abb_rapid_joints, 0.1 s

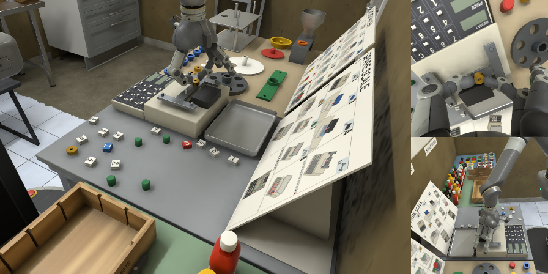R joints -38 38 10 93 -19 51 -30, 484 445 95, 4 9 -100, 40 91 10, 17, tips 0 -22 158, 30 110 168, 0 18 161, -30 111 167. Torso joints 769. Camera 847 -178 470, -35 69 -63, 86 50 7
MoveAbsJ [-38.3,37.8,9.7,93.4,-19.1,51.5,-30.4], vmax, fine, tool0;
g_MoveTo 17.2;
Set_thumb [0.0,-22.1,158.0];
Set_index [30.3,110.4,167.8];
Set_middle [0.0,18.4,160.6];
Set_ring [-30.3,111.3,167.3];
Set_torso [769.1];

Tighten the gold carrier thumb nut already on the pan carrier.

MoveAbsJ [-44.6,37.2,2.4,94.0,-15.9,50.5,-6.8], vmax, fine, tool0;
g_MoveTo 2.1;
Set_thumb [0.0,-20.9,157.5];
Set_index [30.3,110.3,167.9];
Set_middle [0.0,14.2,158.7];
Set_ring [-30.3,111.2,167.4];
